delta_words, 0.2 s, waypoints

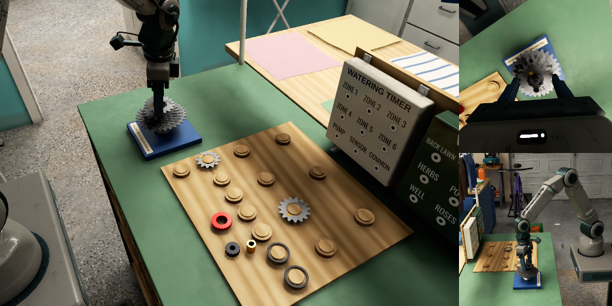R -164 492 726, -11 99 1, -11 -2 99, 68. Base. Camera 1461, 1 67 74, 100 -1 0

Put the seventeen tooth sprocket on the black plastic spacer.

R left 1 down 1 away 1 tipright 1 close 8 B500500500
